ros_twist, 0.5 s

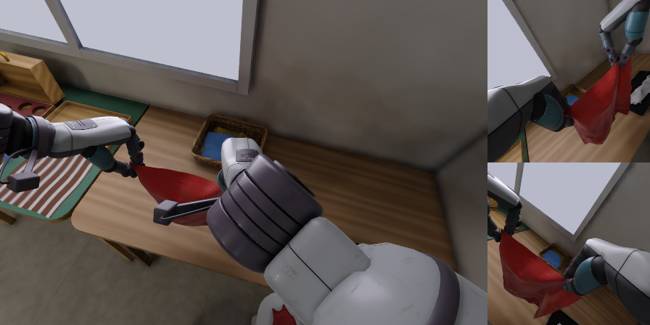R 659 -88 363, 9 10 -99, 90 42 12, 0, tips 21 47 154, 30 63 155, 6 61 154. L 606 124 335, 10 -16 -98, -98 15 -13, 0, tips 20 -52 154, 31 -64 155, 6 -61 154. Base. Camera 447 -190 777, 54 22 -81, 46 -89 7

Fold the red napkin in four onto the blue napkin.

right_twist: {linear: {x: -0.009, y: -0.002, z: -0.017}, angular: {x: 0.00, y: 0.02, z: -0.04}}
right_gripper: {position: 0.000}
right_thumb: {thumb_x: 0.000, thumb_y: 0.000, thumb_z: 0.000}
right_index: {index_x: 0.000, index_y: 0.000, index_z: 0.000}
right_middle: {middle_x: 0.000, middle_y: 0.000, middle_z: 0.000}
left_twist: {linear: {x: -0.002, y: 0.010, z: 0.024}, angular: {x: 0.17, y: -0.05, z: 0.04}}
left_gripper: {position: 0.001}
left_thumb: {thumb_x: 0.000, thumb_y: 0.000, thumb_z: 0.000}
left_index: {index_x: 0.000, index_y: 0.000, index_z: 0.000}
left_middle: {middle_x: 0.000, middle_y: 0.000, middle_z: 0.000}
cmd_vel: {linear: {x: 0.000, y: 0.000}, angular: {z: 0.000}}
